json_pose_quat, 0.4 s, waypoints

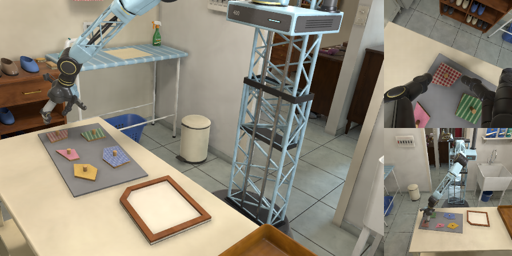R 846 -336 111, 14 -42 -90, -90 -43 6, 66, tips 0 -48 176, 30 121 160, 0 41 178, -30 121 160. Camera 1191 1011 702, -56 -71 -43, -81 59 7
{"arm": {"position": [0.846, -0.336, 0.111], "rotation": [0.145, 0.828, -0.513, 0.173], "gripper": 0.066, "thumb": [0.000, -0.048, 0.176], "index": [0.030, 0.121, 0.160], "middle": [0.000, 0.041, 0.178], "ring": [-0.030, 0.121, 0.160]}}

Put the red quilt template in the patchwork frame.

{"arm": {"position": [0.847, -0.341, 0.083], "rotation": [0.144, 0.831, -0.509, 0.173], "gripper": 0.063, "thumb": [0.000, -0.044, 0.176], "index": [0.030, 0.126, 0.157], "middle": [0.000, 0.042, 0.178], "ring": [-0.030, 0.126, 0.157]}}
